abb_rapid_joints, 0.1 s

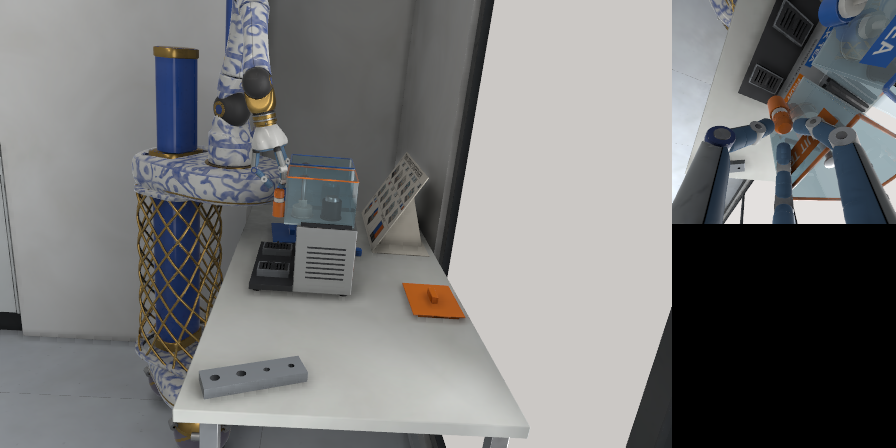R joints 10 9 -33 132 30 40 -95, 351 -178 1003, 21 12 -97, 85 47 25, 26, tips 0 -21 146, 18 10 147, -19 10 147. Torso joints 581. Base. Camera 1074 -1298 1349, -41 85 -32, 88 46 9
MoveAbsJ [10.1,8.9,-33.2,132.4,29.8,39.8,-95.1], vmax, fine, tool0;
g_MoveTo 26.1;
Set_thumb [0.0,-21.1,146.3];
Set_index [17.9,10.2,146.9];
Set_middle [-18.8,10.4,146.7];
Set_torso [581.4];
Set_base [0.0,0.0,0.0];

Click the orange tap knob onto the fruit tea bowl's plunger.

MoveAbsJ [9.5,8.6,-33.3,132.2,28.8,39.7,-93.9], vmax, fine, tool0;
g_MoveTo 17.2;
Set_thumb [0.0,-17.2,146.3];
Set_index [13.0,7.2,146.9];
Set_middle [-13.8,8.4,146.8];
Set_base [-0.1,-0.2,0.0];
